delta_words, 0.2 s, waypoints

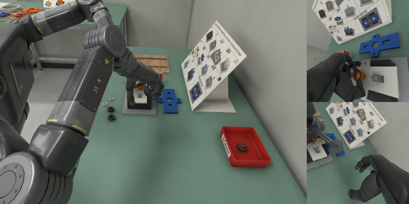R -16 370 489, 0 100 0, 87 0 50, 56, tips 15 12 125, 24 82 125, 6 82 125, -10 40 66, -21 39 59. L -39 485 720, -8 99 13, -81 1 -59, 14, tips 17 -26 107, 18 -66 107, 6 -45 63, -10 -42 56, -22 -41 51. Base. Camera 557, 3 62 79, 100 -4 0

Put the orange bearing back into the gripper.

R away 1 open 1t500500500i500500500m500500500r500500500l500500500 L down 11 tipnear 1 close 14t500495498i501506498m500500500r500500500l501501500 B500500501
